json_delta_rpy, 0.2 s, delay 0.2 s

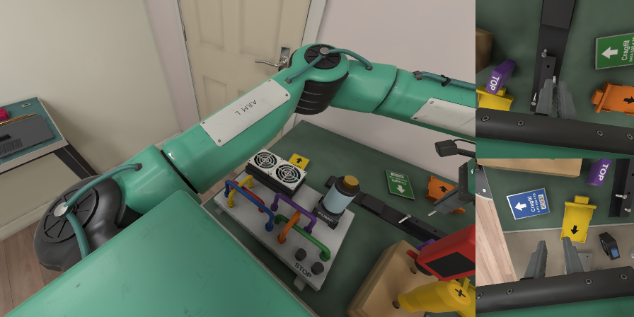R 404 -280 181, 0 0 -100, 99 11 0, 24. L 598 -162 99, 0 1 -100, 100 2 0, 8. Base. Camera 114 51 475, 51 48 -71, 68 -73 0

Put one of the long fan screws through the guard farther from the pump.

{"right": {"position": {"x": 0.0, "y": 0.3, "z": 0.1}}, "left": {"position": {"x": -17.9, "y": 45.2, "z": 9.8}, "grip": 0.00}}
